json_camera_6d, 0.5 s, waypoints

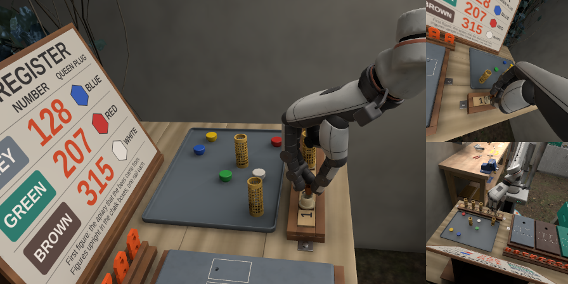R 162 64 712, 3 85 53, -69 -36 62, 3, tips 21 54 177, 34 80 179, 9 76 177, -14 58 86, -30 57 78. Camera 498, -9 -86 -50
{"arm": {"position": [0.162, 0.064, 0.712], "rotation": [-0.718, 0.387, -0.578, -0.695, -0.358, 0.624], "gripper": 0.003, "thumb": [0.021, 0.054, 0.177], "index": [0.034, 0.080, 0.179], "middle": [0.009, 0.076, 0.177], "ring": [-0.014, 0.058, 0.086], "little": [-0.030, 0.057, 0.078]}}

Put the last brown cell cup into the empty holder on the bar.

{"arm": {"position": [0.161, 0.069, 0.716], "rotation": [-0.720, 0.363, -0.592, -0.694, -0.353, 0.628], "gripper": 0.000, "thumb": [0.022, 0.059, 0.175], "index": [0.033, 0.077, 0.178], "middle": [0.009, 0.076, 0.177], "ring": [-0.014, 0.058, 0.086], "little": [-0.030, 0.057, 0.078]}}
